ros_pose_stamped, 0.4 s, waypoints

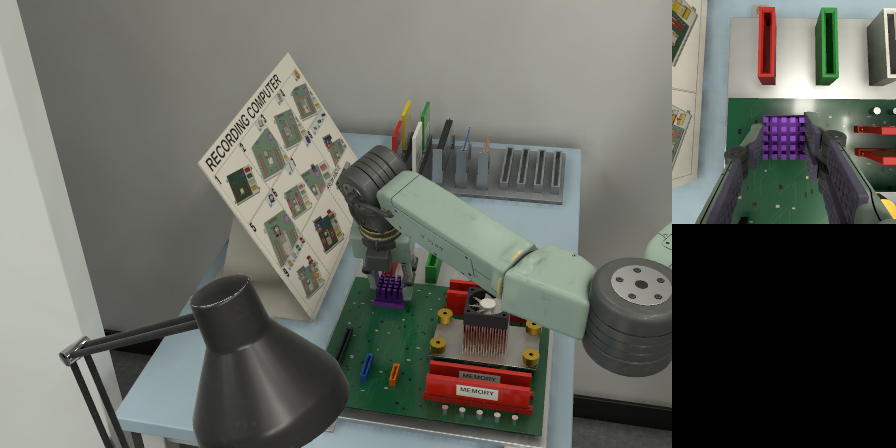R 724 35 55, 0 -38 -93, -100 -1 0, 39. Base. Camera 509 1024 809, 24 -81 -54, -97 -25 -5
pose: {position: {x: 0.7243, y: 0.0351, z: 0.0546}, orientation: {x: 0.696, y: -0.692, z: 0.138, w: 0.136}}
gripper: {position: 0.0389}
base: {forward: 0.0000, left: 0.0000, turn_left: 0.000}

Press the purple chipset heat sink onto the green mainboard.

pose: {position: {x: 0.7244, y: 0.0350, z: 0.0352}, orientation: {x: 0.700, y: -0.688, z: 0.135, w: 0.134}}
gripper: {position: 0.0268}
base: {forward: 0.0000, left: 0.0001, turn_left: 0.000}
